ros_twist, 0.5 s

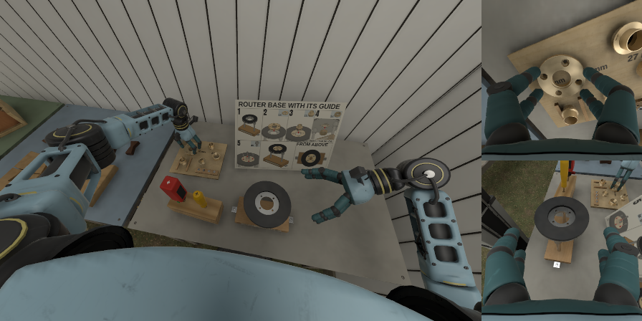R 319 -158 222, -14 81 -57, 98 17 0, 112, tips 19 -66 131, 19 66 131, -19 66 131, -19 -66 131. L 552 336 35, -2 0 -100, -35 -94 1, 57, tips 19 37 131, 19 -37 131, -19 -37 131, -19 37 131. Base. Head 10 57. Camera 123 12 652, 53 10 -84, 17 -98 0

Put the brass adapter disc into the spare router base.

right_twist: {linear: {x: 0.000, y: 0.000, z: 0.000}, angular: {x: 0.00, y: 0.00, z: 0.00}}
right_gripper: {position: 0.112}
right_thumb: {thumb_x: 0.000, thumb_y: 0.000, thumb_z: 0.000}
right_index: {index_x: 0.000, index_y: 0.000, index_z: 0.000}
right_middle: {middle_x: 0.000, middle_y: 0.000, middle_z: 0.000}
right_ring: {ring_x: 0.000, ring_y: 0.000, ring_z: 0.000}
left_twist: {linear: {x: 0.001, y: -0.001, z: -0.001}, angular: {x: 0.00, y: 0.00, z: 0.00}}
left_gripper: {position: 0.045}
left_thumb: {thumb_x: 0.000, thumb_y: -0.020, thumb_z: 0.000}
left_index: {index_x: 0.000, index_y: 0.020, index_z: 0.000}
left_middle: {middle_x: 0.000, middle_y: 0.021, middle_z: 0.000}
left_ring: {ring_x: 0.000, ring_y: -0.021, ring_z: 0.000}
cmd_vel: {linear: {x: 0.000, y: 0.000}, angular: {z: 0.000}}
head: {pan: 0.00, tilt: 0.00}
